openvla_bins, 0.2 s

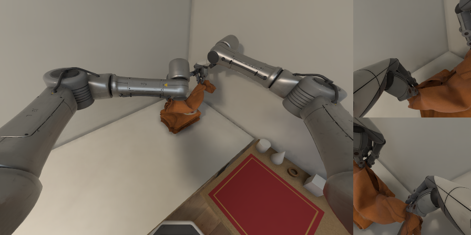R 135 -208 766, 7 64 77, -71 -51 49, 0, tips 17 41 135, 26 55 136, 7 57 136, -11 52 130. L -26 -109 718, 8 64 76, 60 58 -55, 0, tips 17 -40 135, 25 -55 136, 7 -57 136, -11 -52 131. Base. Head 0 46. Camera 642, 0 -69 -72

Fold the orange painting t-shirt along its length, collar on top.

129 131 134 126 127 129 0 128 128 128 128 128 128 128 128 128 128 128 128 131 134 137 127 128 128 0 128 128 128 128 128 128 128 128 128 128 128 128 128 128 128 128 128
